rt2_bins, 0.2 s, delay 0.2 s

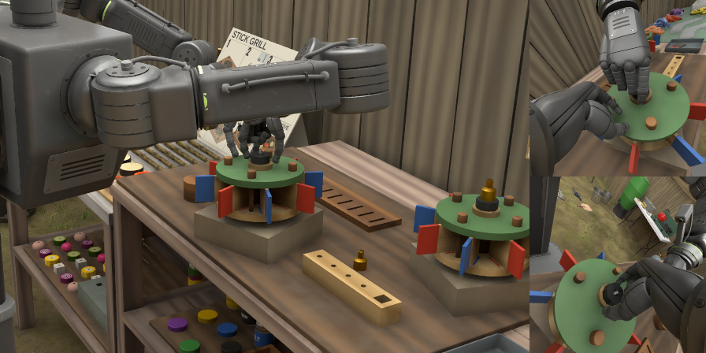R 463 -40 171, 1 -1 -100, -43 90 -1, 28, tips 13 12 104, 13 67 106, 5 37 62, -9 34 55, -18 33 49. L 476 21 157, -28 -31 -91, -75 67 0, 9, tips 12 -24 104, 13 -54 105, 5 -37 63, -8 -34 56, -18 -33 50. Base. Camera -557 -1137 705, 64 68 -36, 74 -68 3

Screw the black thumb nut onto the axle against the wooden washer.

0 128 128 128 128 128 128 167 128 128 128 128 128 128 128 128 128 128 128 128 129 128 129 128 128 128 128 128 128 226 128 128 128 127 128 128 128 128 128 128 128 128 128 128 128 128 128 128
